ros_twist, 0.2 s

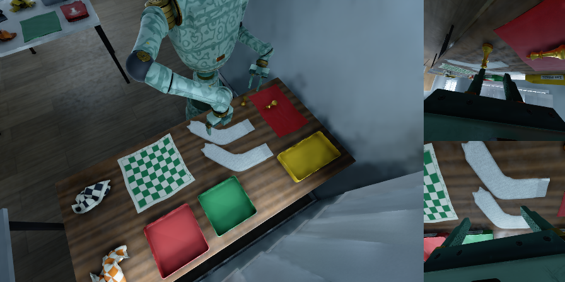R 458 -265 218, 0 0 -100, 0 100 0, 110. L 338 105 104, 39 -68 -62, 88 48 3, 40. Base. Camera 785 -566 1005, -33 26 -91, 62 78 0

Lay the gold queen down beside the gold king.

right_twist: {linear: {x: 0.000, y: 0.000, z: 0.000}, angular: {x: 0.00, y: 0.00, z: 0.00}}
right_gripper: {position: 0.110}
left_twist: {linear: {x: -0.049, y: -0.021, z: -0.028}, angular: {x: -0.44, y: -0.26, z: 0.33}}
left_gripper: {position: 0.040}
cmd_vel: {linear: {x: 0.000, y: 0.000}, angular: {z: 0.00}}
